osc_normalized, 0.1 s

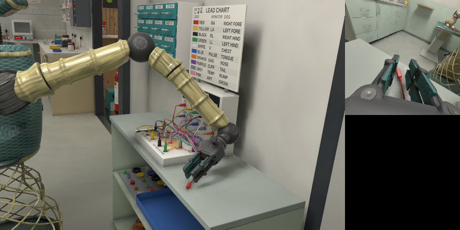R 619 -652 812, -86 -26 -44, -29 96 0, 27. Base. Camera 55 -1498 1328, 47 84 -29, 88 -47 4

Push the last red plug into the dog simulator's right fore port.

[-0.004, 0.002, -0.007, 0.000, 0.000, 0.000, 0.51, 0.000, 0.000, 0.000]
